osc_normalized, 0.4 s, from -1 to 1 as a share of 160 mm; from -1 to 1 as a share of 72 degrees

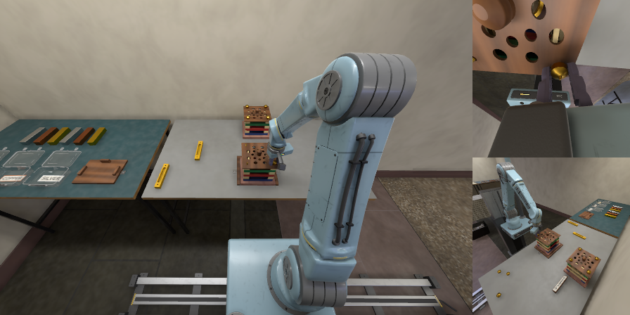R 475 21 161, 0 0 -100, 31 -95 0, 24. Base. Camera 18 185 713, 66 0 -75, 0 -100 0

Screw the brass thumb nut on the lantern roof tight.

[0.062, -0.010, -0.001, -0.005, 0.001, -0.696, 0.58, 0.000, 0.000, 0.000]
